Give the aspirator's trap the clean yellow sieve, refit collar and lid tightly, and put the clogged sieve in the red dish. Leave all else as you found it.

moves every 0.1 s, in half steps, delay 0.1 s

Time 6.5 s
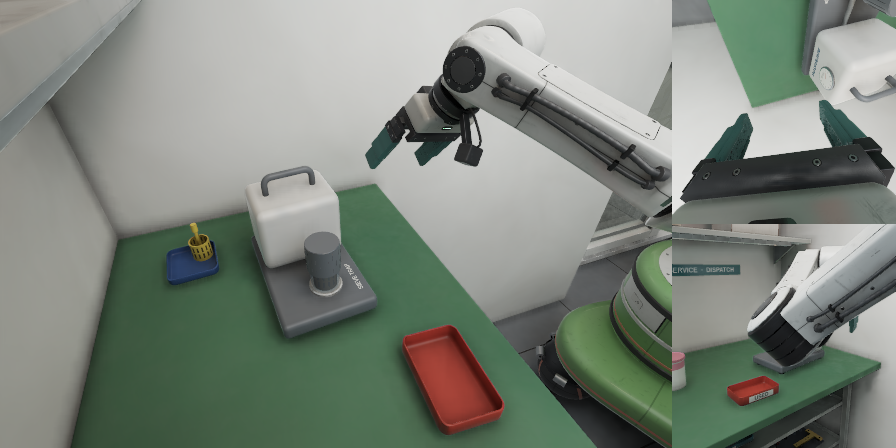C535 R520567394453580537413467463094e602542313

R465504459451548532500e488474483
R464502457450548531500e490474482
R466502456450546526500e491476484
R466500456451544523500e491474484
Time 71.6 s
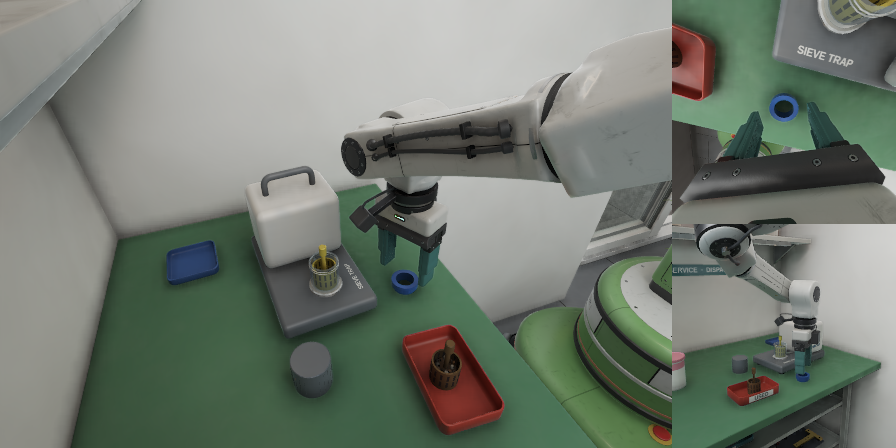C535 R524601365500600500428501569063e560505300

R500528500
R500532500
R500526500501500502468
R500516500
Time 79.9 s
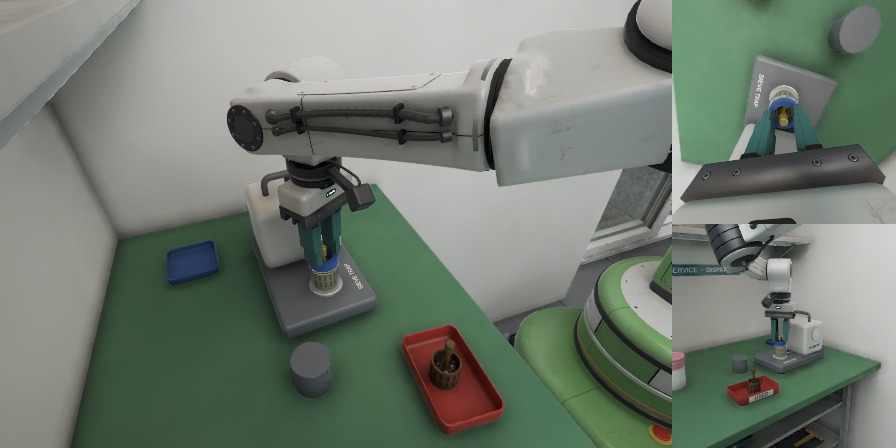C535 R492586359500600500435500424028e554509307

R500498500
R501472497500496500500e498482490
R499450492500490500540
R497452469500480500540
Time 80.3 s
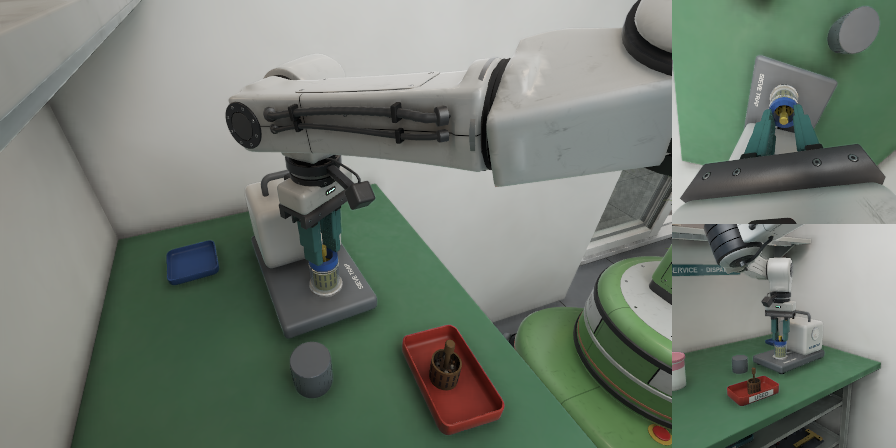C535 R492584359500600500435500424028e554508307

R496470445500470500540
R494488431500464500540
R493500429500462500540
R493512429500462500535e527500482
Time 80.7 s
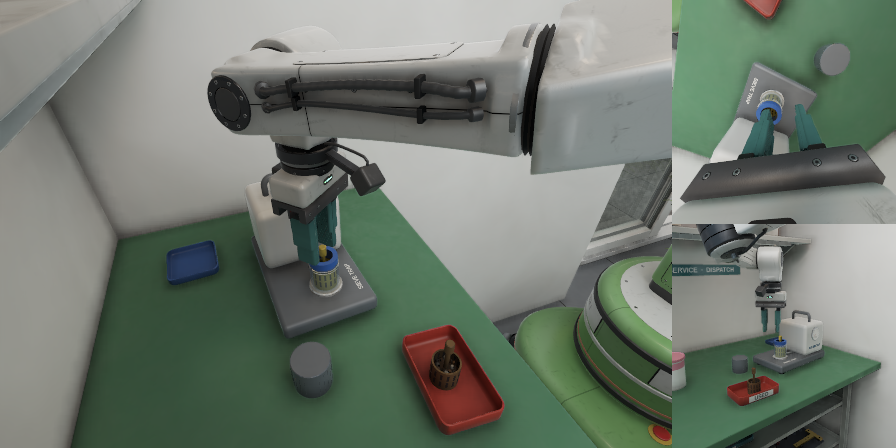C535 R491577349500600500452500413037e558505302

R493518429500462500500
R493526433500464500500
R494534437500464500500
R495544443498464501500
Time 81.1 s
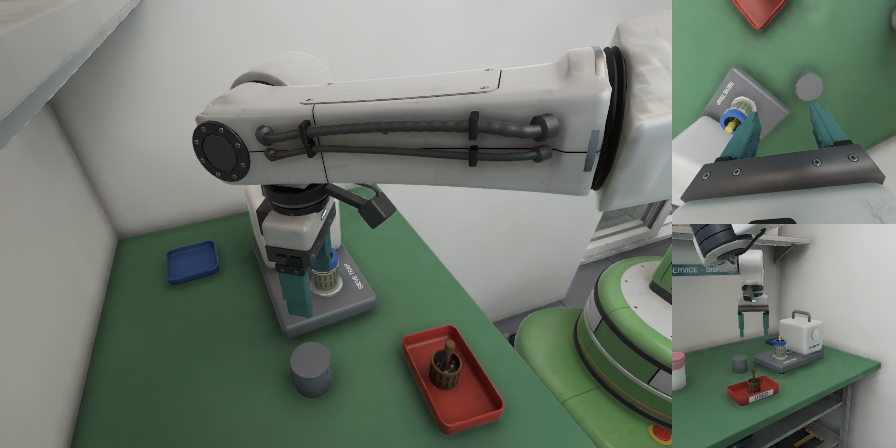C535 R489580334500600500477500403072e563507299

R496550451498464501500
R497554469500466500500
R498552481500472500500
R499534494500484500500
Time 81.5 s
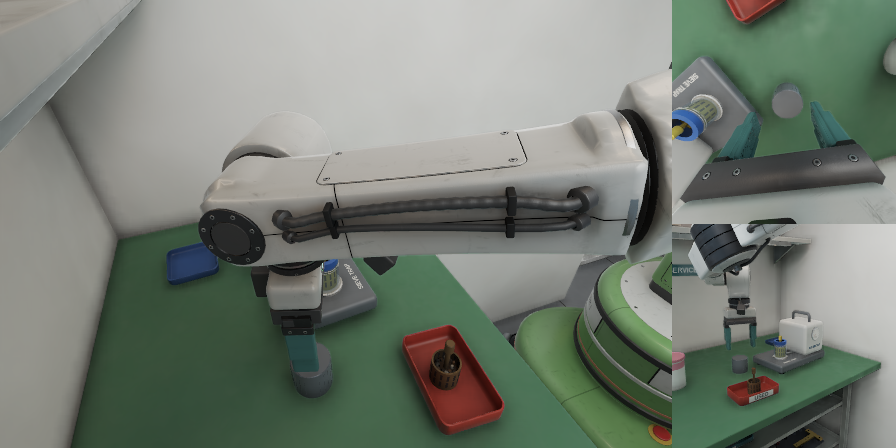C535 R488592324501600500505500400072e565514301

R499512498498494501500
hold
R500498500
hold
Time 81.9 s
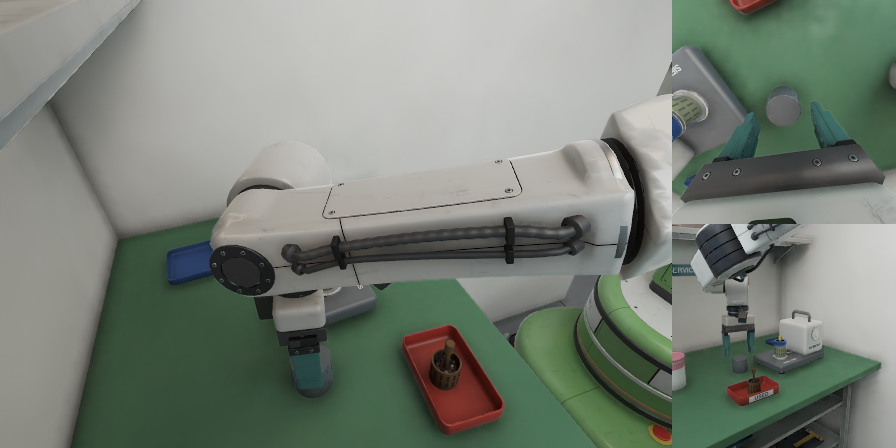C535 R488595323500600500510500401072e565514302

hold
R501522502e498504505
R501544502e497514512
R501554502e496522517
R500546500500500500469e496522517
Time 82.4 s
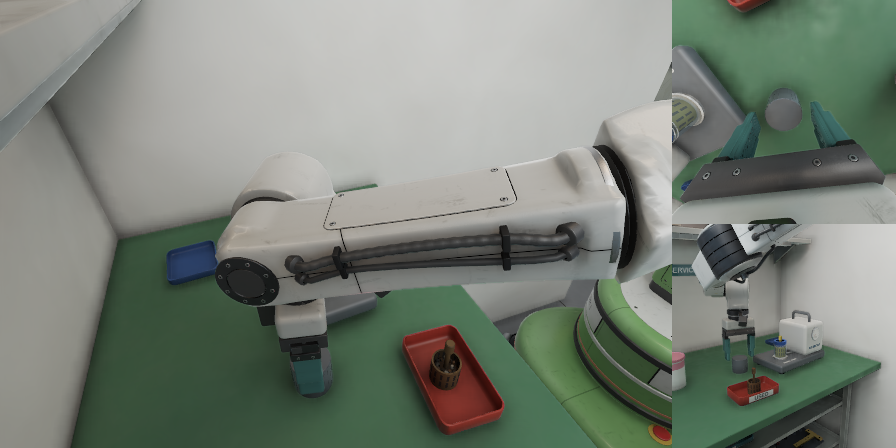C535 R488599323500600500510500401072e565516303

R502528499e499512512
R500512500e500504504
hold
hold
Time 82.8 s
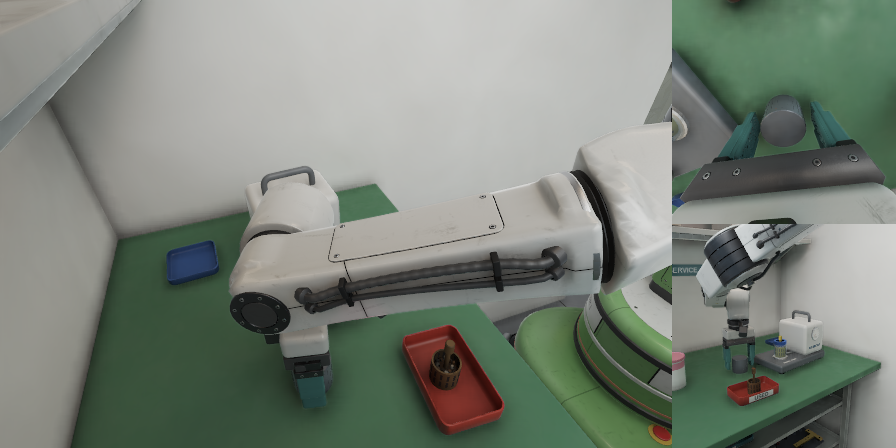C535 R488606323500600500510500401072e564518306

hold
hold
hold
hold
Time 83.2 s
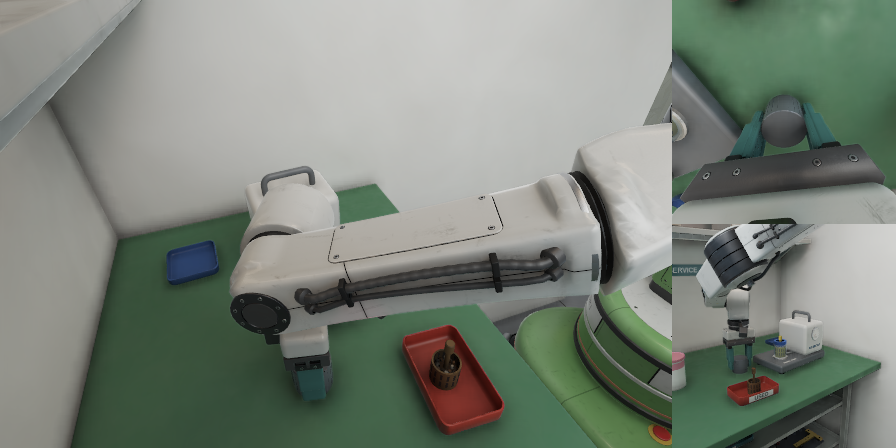C535 R488606323500600500510500401052e564519306

hold
R501474502500490500500
R500450504500480500500
R501436508501472502500
R503434516502468499500
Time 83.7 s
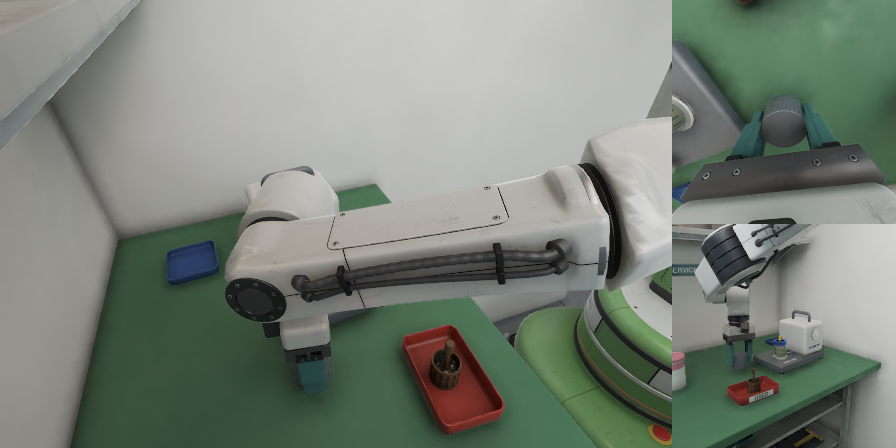C535 R488601324500600500517500401052e565517304

R502434525502466499500e501478487
R504438533500464500500e495478489
R504446540500464500500
R505450546500464500500
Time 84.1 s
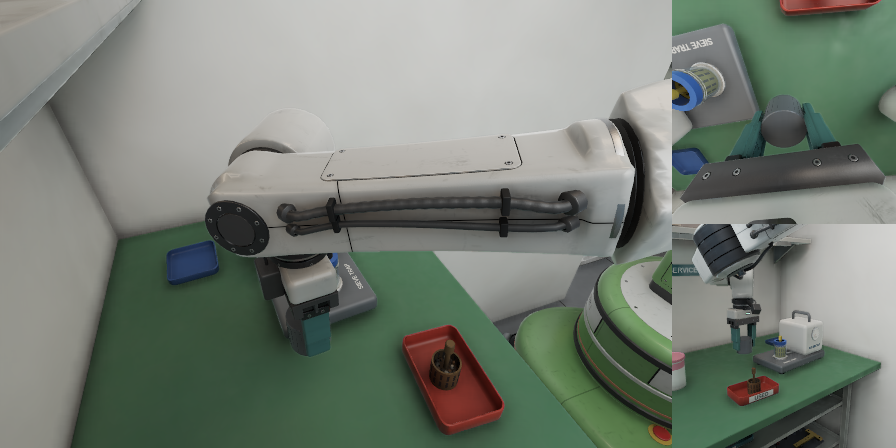C535 R489588328500600500540500408052e566513301

R505454552500466500500
R506460559500466500500
R505468561502464499500
R506474563502464499500
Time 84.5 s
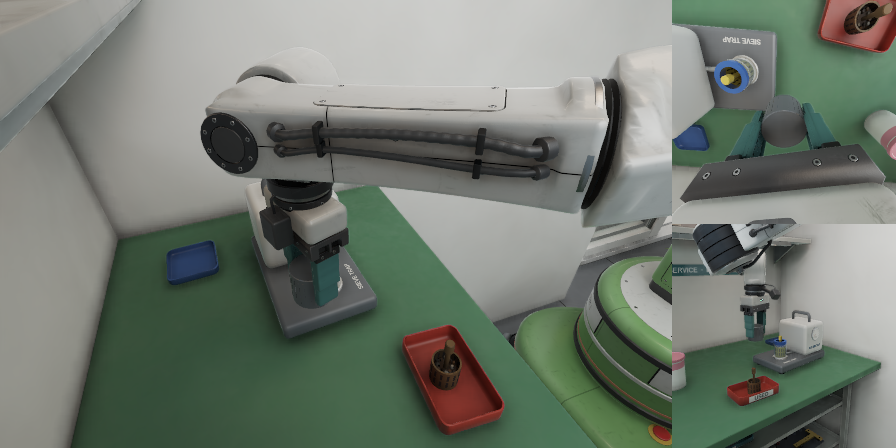C535 R490578339499600500562500422052e564512302

R507480567500464500500e478504519
R507488567500466500500
R506502559500468500500
R505512546500474500500
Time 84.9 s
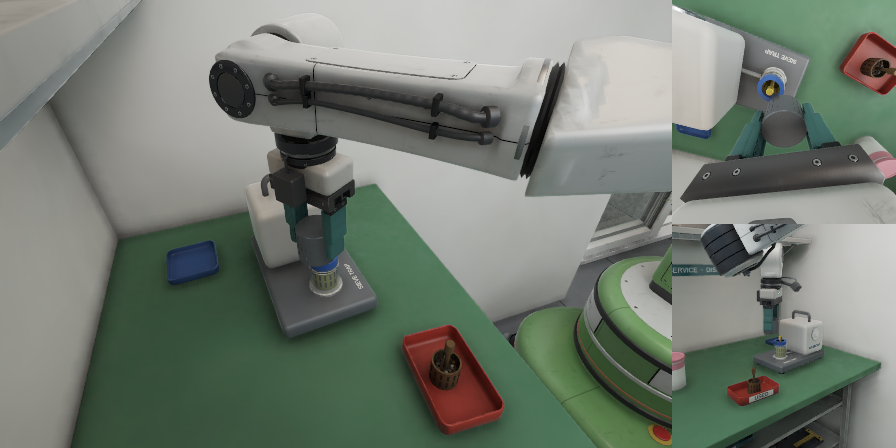C535 R491574354500600500582500442052e559515307

R503512527500484500500
hold
hold
hold
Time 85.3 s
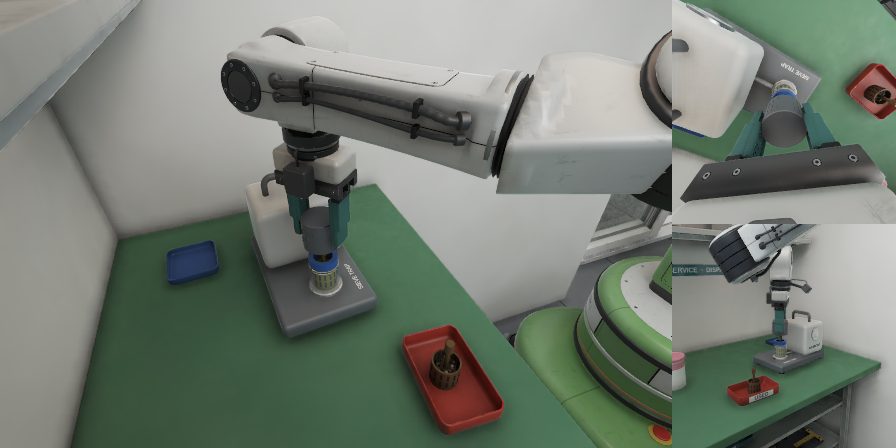C535 R492576359500600500587500451052e558517309

R500508500
R503518501
R503524501
R500522500
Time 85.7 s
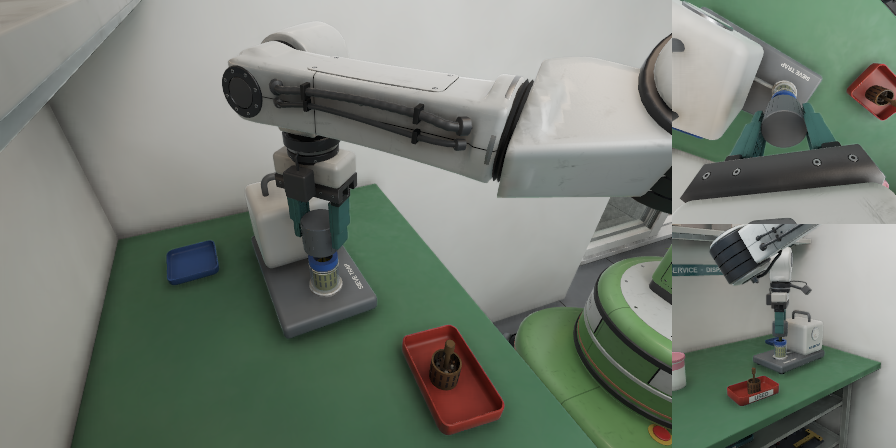C535 R492578359500600500587500451052e559518309

R499516498
R500512500
R500510500
R500510500
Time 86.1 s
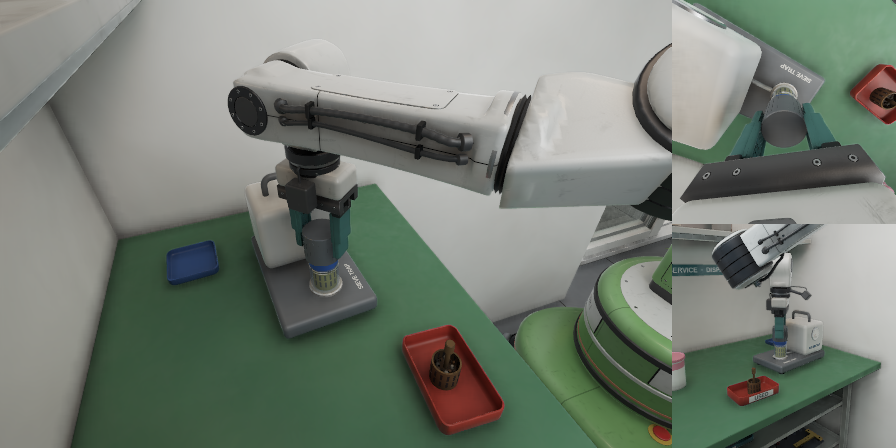C535 R492581359500600500587500451052e559520310

hold
R501502502
hold
hold
hold
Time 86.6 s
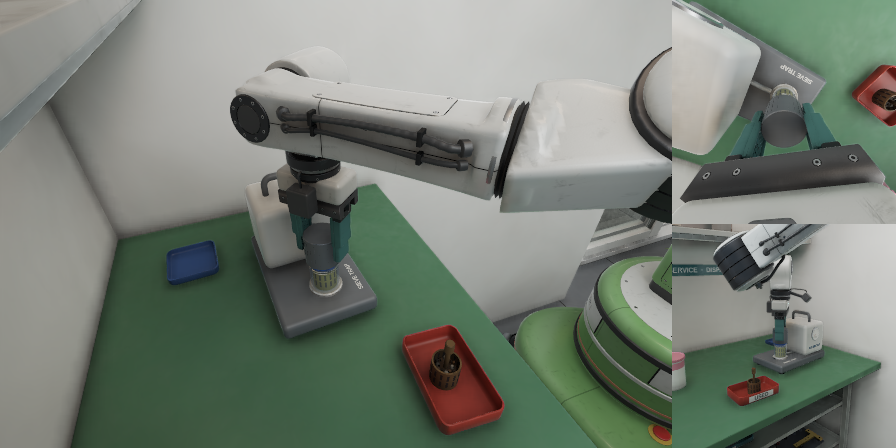C535 R492583359500600500587500451051e559520310

R500504500
R500508500
R500512500
R500510500
hold
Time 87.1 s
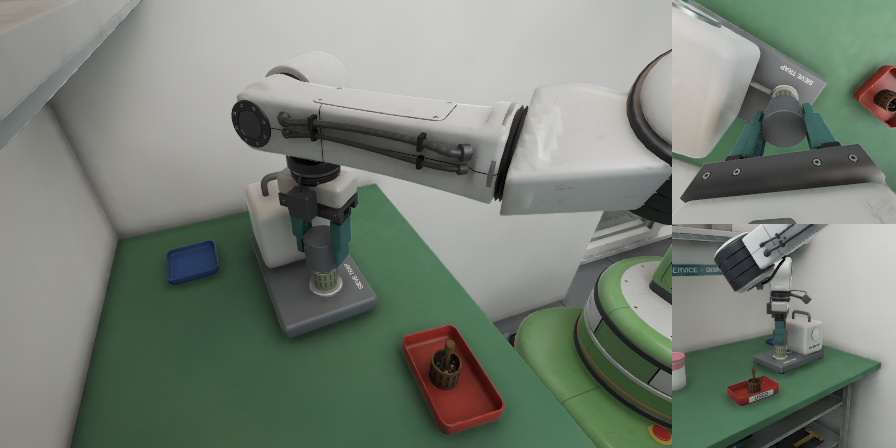C535 R492585359500600500587500451051e560521311

R500504500500500500500
Re497494497
hold
hold
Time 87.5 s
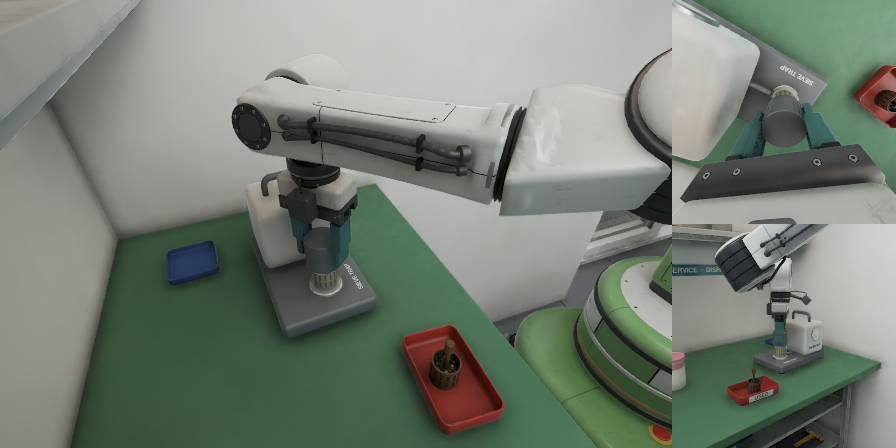C535 R492585359500600500587500451052e559521311

hold
R500504500500528500500
R500504500500558500500
R502504499500584500500
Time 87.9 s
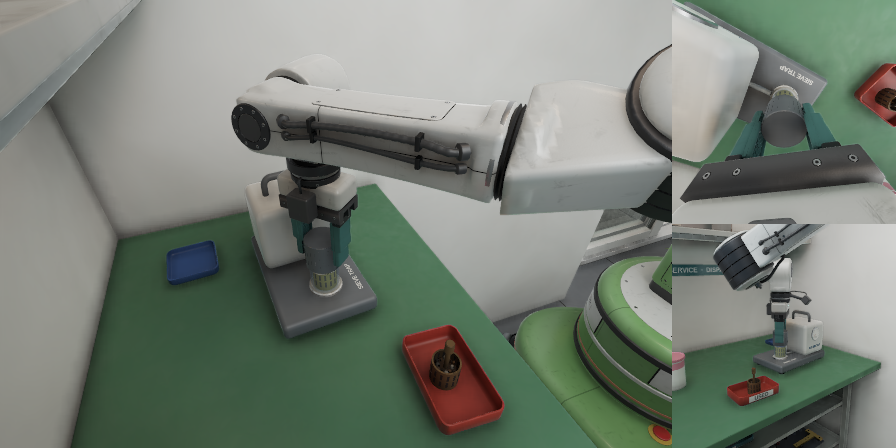C535 R492585359500600500580500440052e559519310

R502504499500600500500e486470489
R500506500500610500500
R500506500500612500500
R500506500500612500500e486470493
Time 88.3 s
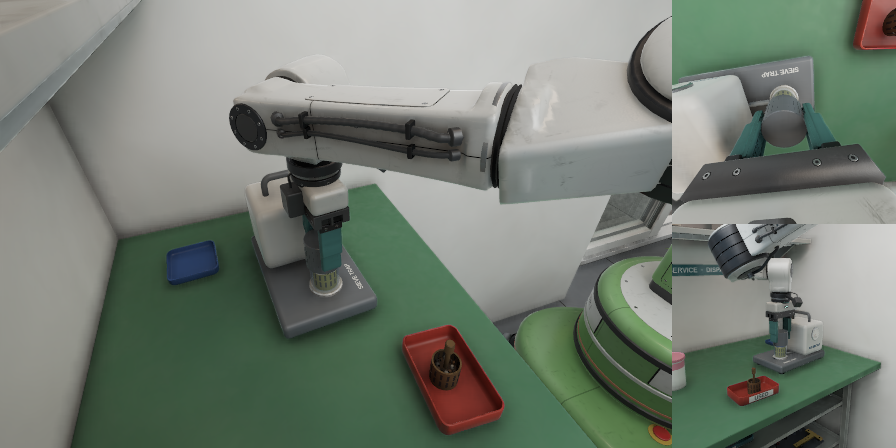C535 R492585359500600500531500405052e557514308

R500506500500612500500
R500506500500612500500
R500506500500610500500e485472496
R500506500500610500500
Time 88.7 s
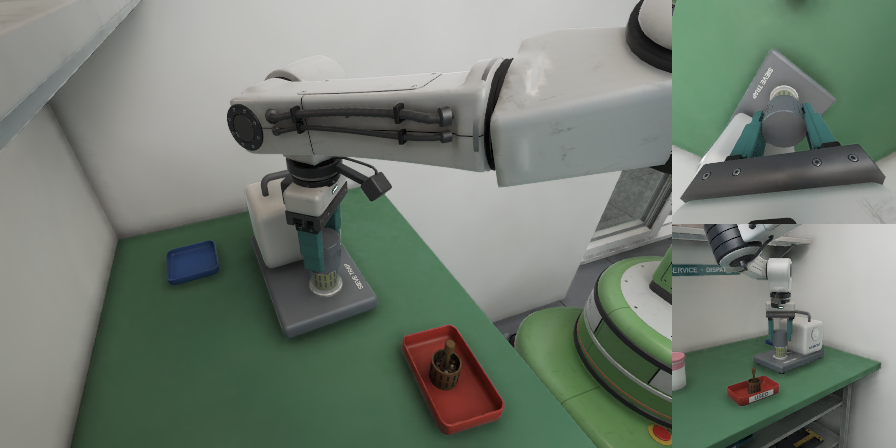C535 R492585359500600500454500411052e554509307

R500506500500612500500
R500506500500612500500
R500506500500612500500e487478501
R500506500498612501500
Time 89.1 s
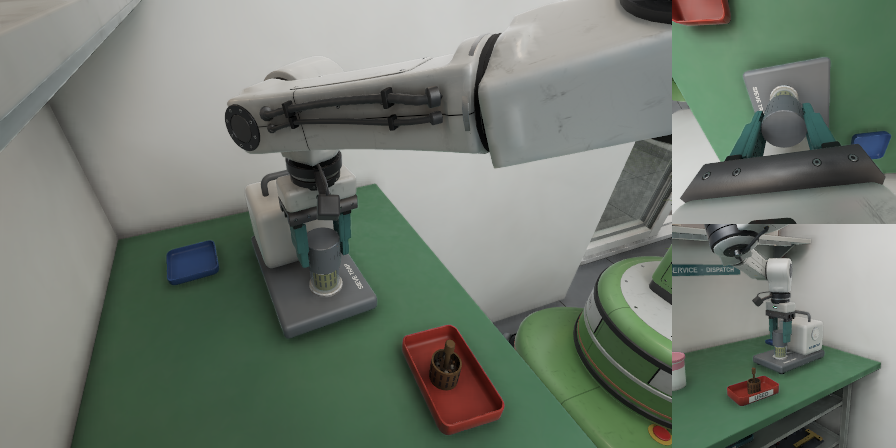C535 R492585358500600500405500470051e552504306

R500506500498612501500
R500506500500612500500e487480501
R500506500500612500500
R500506500500612500500
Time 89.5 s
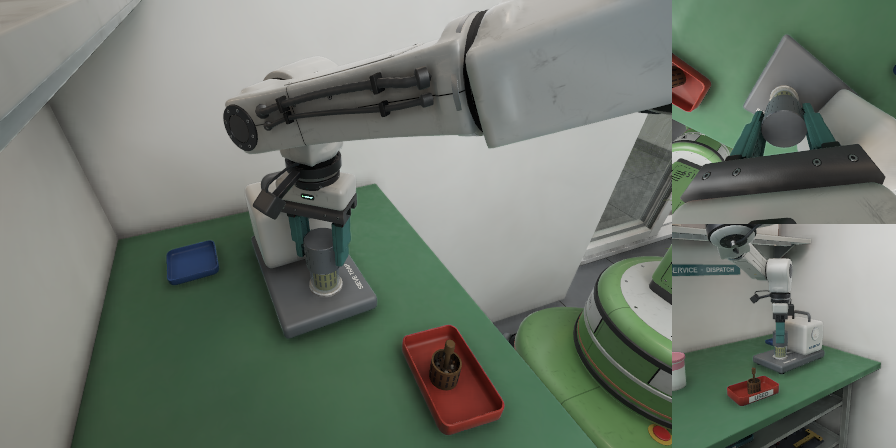C535 R492586358500600500412500547051e549499306

R500506500500612500500e494484501
R500506500500612500500
R500506500500612500500
R500506500501612502500e494486501
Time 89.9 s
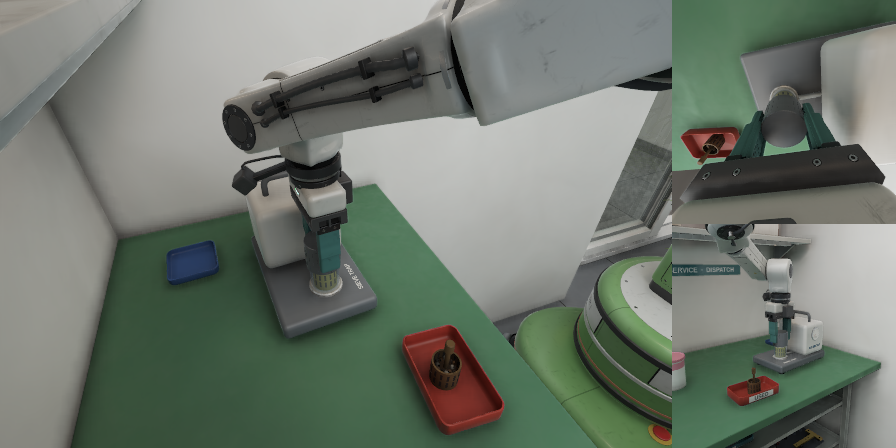C535 R492586359500600500472500596051e547495306

R500506500500604500500
R500506500500568500500
hold
R500506500500506500500
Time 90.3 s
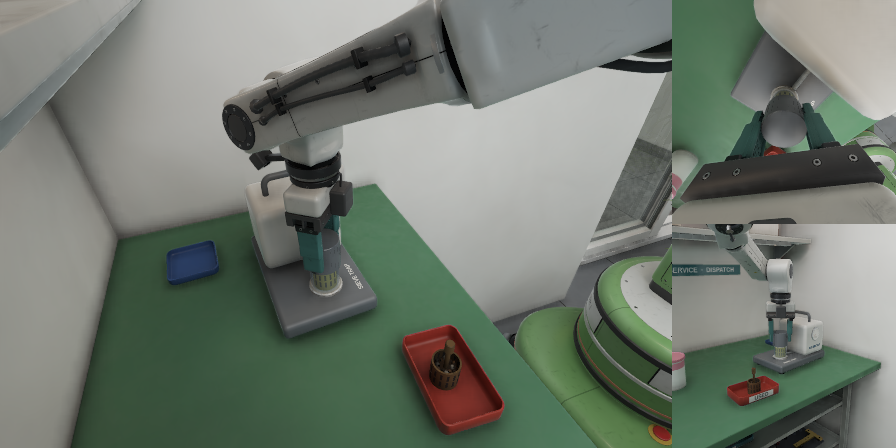C535 R492586359500600500538500593051e546493307

hold
hold
R500500500
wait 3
R500502500500496500510
R500506500500492500500
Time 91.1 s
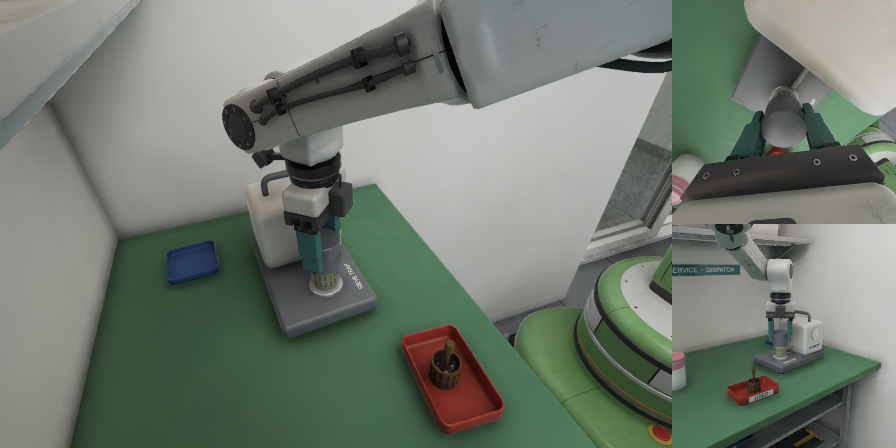C535 R492586359500600500540500592051e546493307

R500506500500482500500
R500506500500466500500
R500506500500434500500
R500502500500406500500e509512496
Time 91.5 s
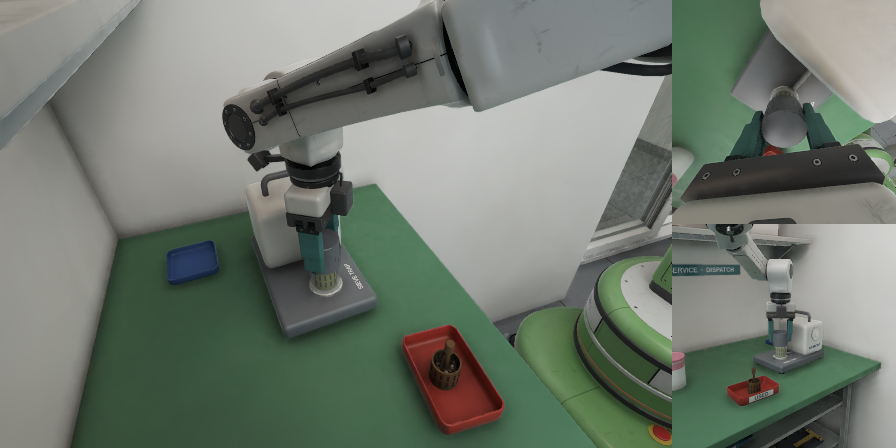C535 R492586359500600500527500596057e546494307

R502498499500392500500
R500498500500388500500e509510496
R500500500500388500500
R500498500500388500500
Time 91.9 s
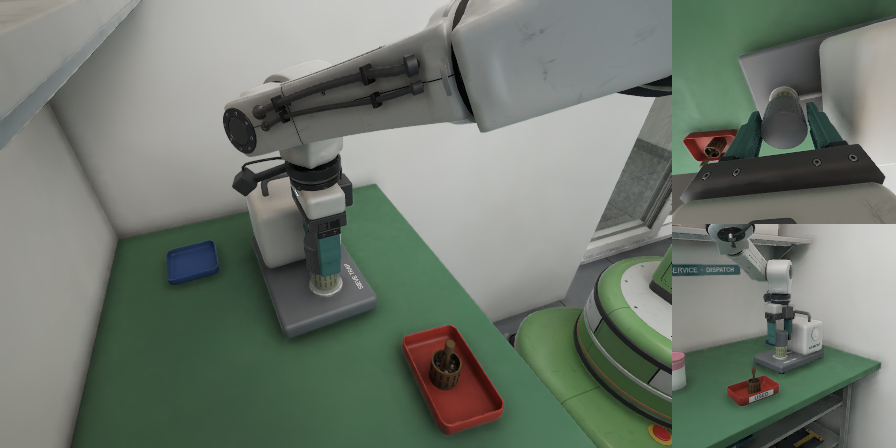C535 R492586359500600500456500590061e548497306

R500498500500388500500e508516499
R501500502498388501500
R501500502498388501500
R503500501500388500500e511518500
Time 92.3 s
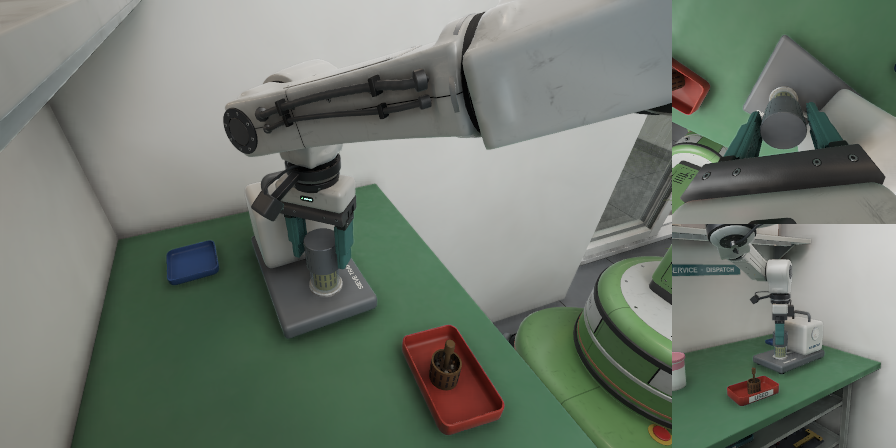C535 R492586359500600500402500521061e550502306

R502498499500388500500
R500498500500388500500
R500498500500388500500
R500500500500388500500e511524504
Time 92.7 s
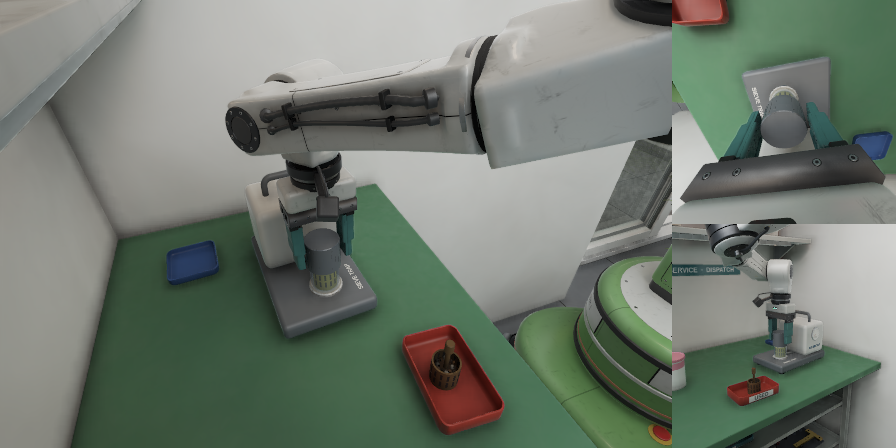C535 R492586359500600500412500452061e552505307

R500500500500388500500
R500498500500388500500
R501500502500388500500e511526506
R500500500500388500500
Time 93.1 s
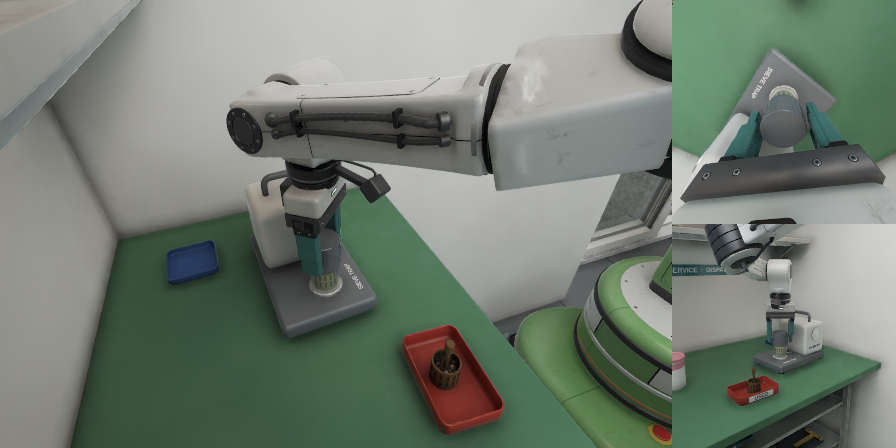C535 R492586359500600500484500401061e555512308

R500498500500388500500
R500498500500388500500e513528510
R500500500500388500500
R500500500500388500500
